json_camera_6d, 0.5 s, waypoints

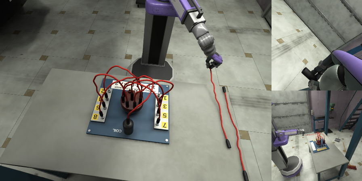R 487 -156 1039, -4 63 78, 100 1 3, 8, tips 18 35 123, 25 60 122, 9 57 123, -8 29 64, -17 31 56. Base. Camera 823, 2 -57 -82
{"arm": {"position": [0.487, -0.156, 1.039], "rotation": [-0.011, -0.779, 0.627, 0.999, 0.014, 0.035], "gripper": 0.008, "thumb": [0.018, 0.035, 0.123], "index": [0.025, 0.060, 0.122], "middle": [0.009, 0.057, 0.123], "ring": [-0.008, 0.029, 0.064], "little": [-0.017, 0.031, 0.056]}, "base": [0.000, 0.000, 0.000]}

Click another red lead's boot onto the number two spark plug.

{"arm": {"position": [0.370, -0.206, 1.055], "rotation": [-0.283, -0.746, 0.603, 0.959, -0.220, 0.177], "gripper": 0.000, "thumb": [0.021, 0.072, 0.103], "index": [0.021, 0.042, 0.116], "middle": [0.005, 0.040, 0.114], "ring": [-0.008, 0.029, 0.063], "little": [-0.017, 0.031, 0.057]}, "base": [0.000, 0.000, 0.000]}
